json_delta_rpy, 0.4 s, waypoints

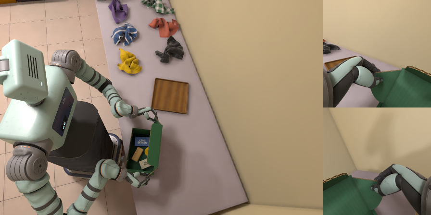R 480 -207 185, 75 44 -50, 51 -86 0, 0, tips 12 35 103, 17 44 105, 6 45 105. L 487 80 184, 73 -47 -50, -54 -84 0, 0, tips 12 -36 103, 19 -45 105, 3 -46 106. Base. Camera 456 -299 1180, 5 42 -91, 99 10 10

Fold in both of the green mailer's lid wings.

{"right": {"position": {"x": -31.3, "y": 25.4, "z": -9.4}, "rotation": {"roll": 0.1, "pitch": -0.3, "yaw": -11.1}, "thumb": {"thumb_x": 4.7, "thumb_y": 28.0, "thumb_z": -15.7}, "index": {"index_x": -1.0, "index_y": -20.2, "index_z": -10.8}, "middle": {"middle_x": -2.0, "middle_y": -12.8, "middle_z": -7.1}}, "left": {"position": {"x": -32.5, "y": -25.3, "z": -8.2}, "rotation": {"roll": 0.1, "pitch": 0.1, "yaw": 10.7}, "thumb": {"thumb_x": 6.2, "thumb_y": -26.9, "thumb_z": -15.0}, "index": {"index_x": -2.9, "index_y": 18.2, "index_z": -10.0}, "middle": {"middle_x": 1.1, "middle_y": 15.2, "middle_z": -8.7}}, "base": {"forward": 0.0, "left": -0.1, "turn_left": 0.0}}
